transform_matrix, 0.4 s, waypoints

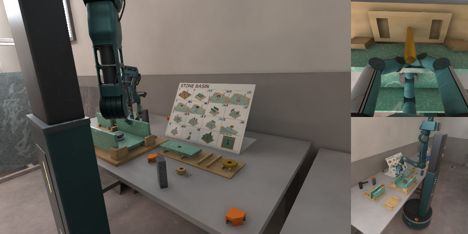R 255 217 111, -4 0 -100, -41 -91 2, 4, tips 0 -5 148, 6 3 148, -17 10 153. Base. Camera -255 -656 383, 65 71 -26, 72 -69 -7
matrix: 0.913 -0.406 -0.038 0.255 -0.407 -0.914 -0.004 0.217 -0.033 0.019 -0.999 0.111; gripper: 0.004; thumb: 0.000 -0.005 0.148; index: 0.006 0.003 0.148; middle: -0.017 0.010 0.153
base: 0.000 0.000 0.000

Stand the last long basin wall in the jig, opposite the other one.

matrix: 0.914 -0.405 -0.037 0.255 -0.405 -0.914 -0.005 0.217 -0.032 0.020 -0.999 0.108; gripper: 0.015; thumb: 0.000 -0.022 0.151; index: 0.018 0.011 0.151; middle: -0.018 0.010 0.151
